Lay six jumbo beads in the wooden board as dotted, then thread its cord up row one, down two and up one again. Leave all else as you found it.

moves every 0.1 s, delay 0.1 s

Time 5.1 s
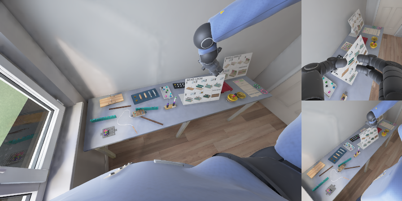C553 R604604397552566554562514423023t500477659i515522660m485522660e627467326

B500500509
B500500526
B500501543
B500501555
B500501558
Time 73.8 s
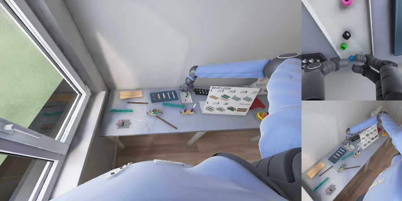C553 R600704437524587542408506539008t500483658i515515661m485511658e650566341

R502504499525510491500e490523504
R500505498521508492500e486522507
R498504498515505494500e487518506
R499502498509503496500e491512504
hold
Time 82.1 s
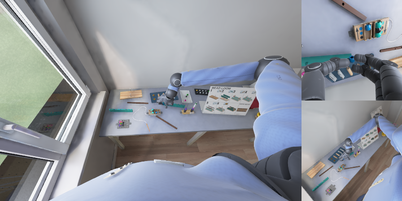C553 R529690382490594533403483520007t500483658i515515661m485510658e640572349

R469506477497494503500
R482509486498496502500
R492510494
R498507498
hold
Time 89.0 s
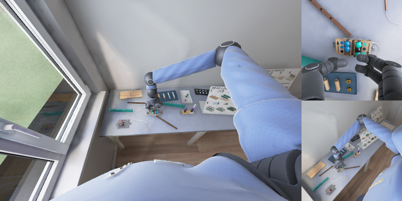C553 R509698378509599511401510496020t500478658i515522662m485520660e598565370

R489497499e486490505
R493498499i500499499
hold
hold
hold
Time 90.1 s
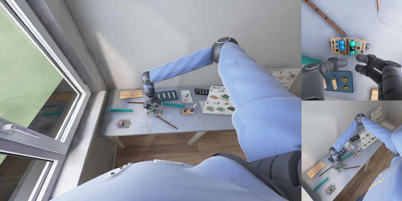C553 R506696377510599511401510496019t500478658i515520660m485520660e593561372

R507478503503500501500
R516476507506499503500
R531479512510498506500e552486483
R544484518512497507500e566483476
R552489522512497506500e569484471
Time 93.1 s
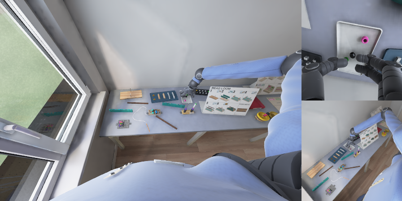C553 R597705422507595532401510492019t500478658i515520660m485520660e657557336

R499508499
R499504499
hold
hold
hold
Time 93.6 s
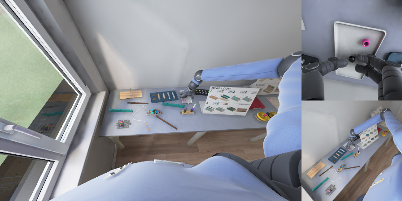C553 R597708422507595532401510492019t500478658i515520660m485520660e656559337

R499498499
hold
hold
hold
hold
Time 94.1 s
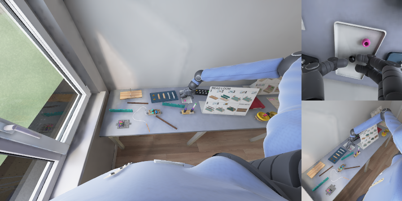C553 R597708422507595532401510492019t500478658i515520660m485520660e656559337

Rt500505500i500496500m500495500
R500498500i500495500
Rm500495500
R499498500t500503500i500496500m500496500
Rt500500499i500499500m500499500
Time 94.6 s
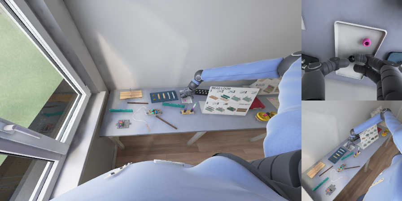C553 R597708422507595532401510492010t500483659i515516660m485515660e656559337

Rt500502498i500498498m500499499
Rt500503497i500496497m500498498
Rt500504498
Rt500505498i500495498m500497499
hold
R499497499i500494498
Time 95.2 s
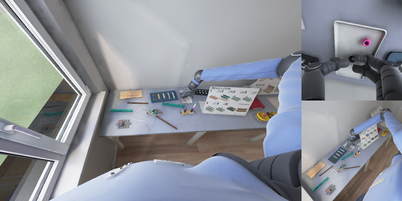C553 R597708422507595532401510492008t500483658i515516660m485512658e656559337

R500492499i500493497m500499500
R499485499m500499500
R498476499t500505498e503489498
R495470497500501501500e505484497
R486467492501502502500
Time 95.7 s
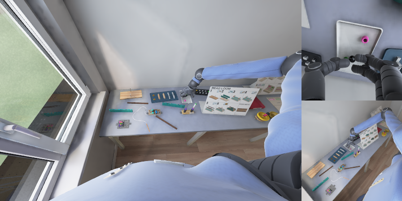C553 R596703422507595532401510492007t500484658i515516661m485510658e657556336

R475469486502504502500
R462478478502506503500
R452487473502508505500e493502508
R447494470502508506500e488505511
R446497469502508506500e485507514
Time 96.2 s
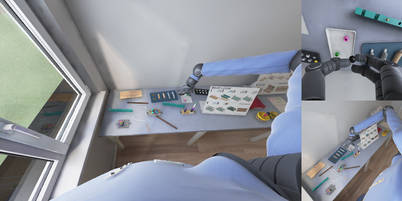C553 R581689414504594535400504501006t500484658i515516661m485510658e658551336

R446500468501508507500e483511514
R446499469500508507500e481510517
R447498469498508507500e478508519
R447499469497508507500e475509520
R447499470496508507500e472510520
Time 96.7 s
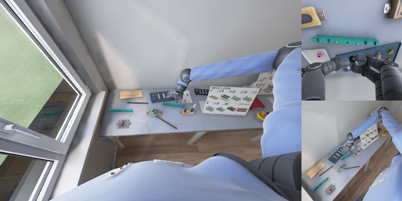C553 R553689397499593536402492516006t500484658i515516661m485510658e647555345

R447498470495508507500e472510520
R447499470494508507500e470510520
R448501471494507507500e468512518
R454503475494506505500e471511517
R464505480495504503500i500492496m500499500e476512513
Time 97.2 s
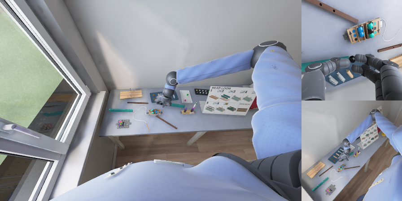C553 R525689382492596528407482532006t500484658i515516661m485510658e631559357

R479509488497502502500e487512506
R492511495e497512500
R499507499e502507498
Rt500504498i500493497
R499499499m500501501
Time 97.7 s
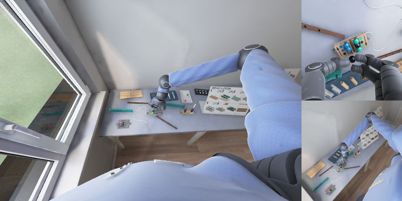C553 R515694376490597524409481537006t500484658i515516660m485509658e623564360

hold
Rt500503499
hold
Ri500494497
Rt500503498m500501500
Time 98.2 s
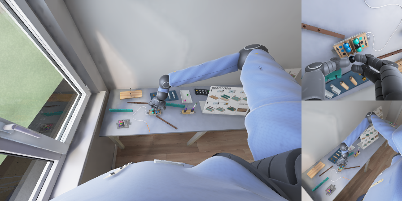C553 R515694376489597524409481536006t500484659i515515661m485509659e623564360

R500499499499500500500
R500503500498499501500
R500508501496498502500
R501511501495498502500
R500511501495498502500i500494497
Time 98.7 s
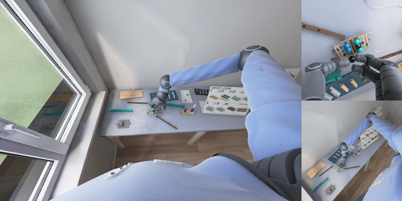C553 R515696376488597521409481536007t500484659i515515661m485510659e625566360

R500510500
R500507498
R500504497
R499502497
hold
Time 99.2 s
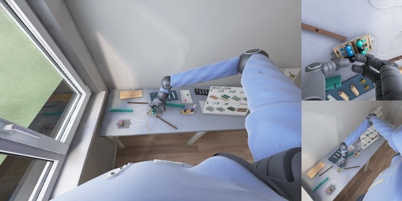C553 R516701376486598516408481535007t500484659i515515661m485510659e626569358

hold
hold
Rt500502499i500497499
Rt500501500i500499500
Rt500498500i500502500m500502500
Rt500497500i500503500m500503500
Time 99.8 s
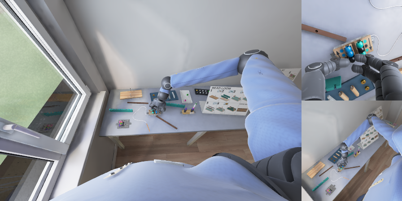C553 R515702376486598516408481535007t500484659i515516661m485510659e626569358

Rt500495500i500504500m500505500
Ri500504500m500507501
Ri500502500m500506501
Ri500501499
Ri500500499
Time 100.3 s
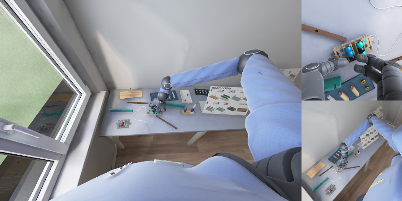C553 R515701376486598516408481535018t500479659i515520661m485517659e626569358

Rm500501500
hold
hold
Rt500500499
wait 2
R500492499t500501500i500499500
R499486498500499500500t500503499i500498499m500498499e502490500
R497481496501492498500t500501500i500499500m500499500
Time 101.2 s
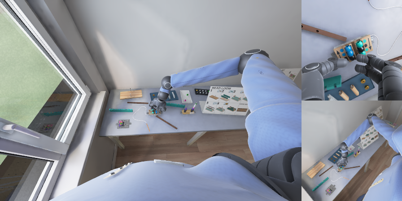C553 R516700376486598516408481535018t500479658i515520660m485519660e626569358

R495481493502483496500t500502499i500498499m500498499
R494485491502476495500t500501501i500499501m500499501
R493492490502472494500t500501500i500499500m500499500e491488507
R492497489503470494500t500503499i500498499m500498499e488489508
R492498489503469494500t500500501i500499500m500500501e488490508
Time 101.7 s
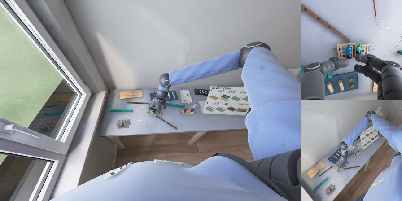C553 R513694372487598515401487497014t500481658i515518660m485517660e623562361

R493498488503469495500t500499501e490493505
R493498489502469495500m500501501e490493505
R493498489502469495500e488493505
R493499488502469495500e487494505
R493499488502469495500e486494505
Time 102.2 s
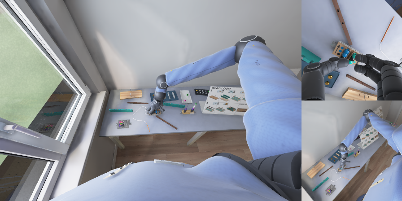C553 R510694366488599512418498443014t500481659i515517660m485517660e616557365

R492498489502469495500e486493506
R492498489502469495500e487494506
R493499489502470495500e486494506
R493499489502470496500
R492499488502469496500
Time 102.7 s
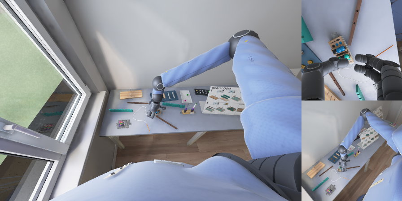C553 R506693361490599510462506408014t500481659i515517660m485518660e607552368

R492498489501469496500e485491506
R492499488501469496500e483490506
R492499489501469496500
R493499488501469496500
R493498489501469496500
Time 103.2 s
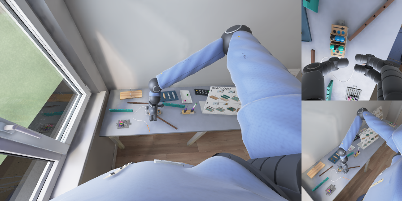C553 R503694355492599508519509402014t500481659i515517660m485518660e598549371

R493498489501468497500e485493504
R493499489500469497500e483492504
R493500489500469497500
R492500489500469497500
R493500489500469497500e494511502
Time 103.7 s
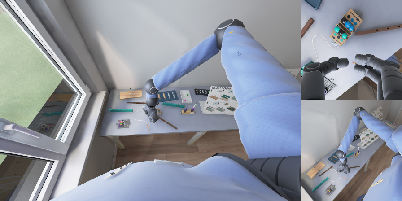C553 R499693349494600505571508430014t500481659i515517660m485518660e589544373

R493501490500469497500e496515502
R494503491500469497500
R493504491500469498500
R494505491500469498500
R494506491500469498500
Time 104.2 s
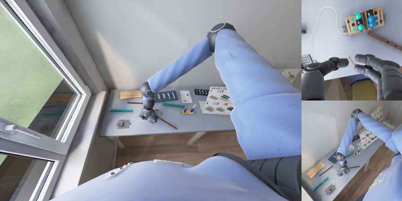C553 R496696344497600502598504480014t500481659i515517660m485518660e583548375

R494507492499470498500
R495509492499470498500e493514502
R496511492499473498500
R497512494499482499500e499517500
R498510498500492499500e500514500
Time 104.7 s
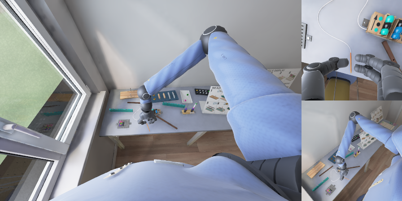C553 R494700340500600500595500532014t500481659i515517660m485518660e576551376

R499507498500497499500e501511500
R499503498e502504501
Re502498501
hold
hold
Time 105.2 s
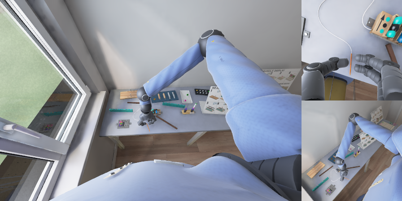C553 R494703340500600500593500537014t500481659i515517660m485518660e575554376

hold
R499505499
R499511499
R499514498500500501500
R500514499
R500510499
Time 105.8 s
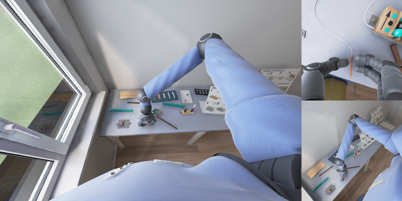C553 R494708340500600499593500536014t500481659i515517660m485518660e575558376

R499506499501500500500
R499502499
hold
hold
R500500499t500505500i500495500m500495500
hold
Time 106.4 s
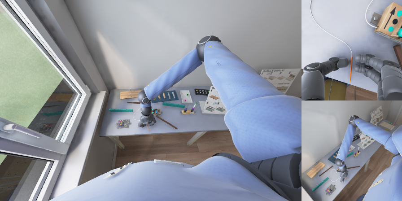C553 R494711340500600500593500536014t500481659i515517660m485517660e575561375

Rt500505500i500495500
Rt500504500i500495500m500495500
Ri500495500
R499501499t500503500m500496500
Rt500504500i500497500m500496500
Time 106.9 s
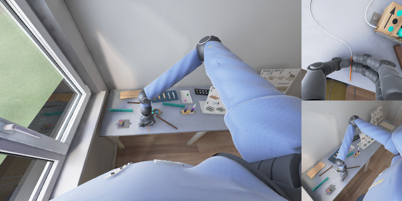C553 R494711340500600500593500536000t500488658i515510660m485511660e575561375

R500500499
Rt500499500m500500501
Rt500501499i500498499m500499499
Rt500503499i500497499m500498499
Rt500503499i500497499m500498499
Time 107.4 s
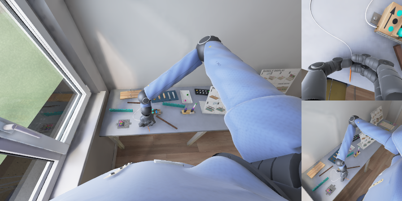C553 R494711340500600500593500536000t500489658i515508660m485508659e575561375

hold
hold
R499493499t500504497i500496498m500496498
R499486499500501500500t500505497i500495498
R500477499500503500500
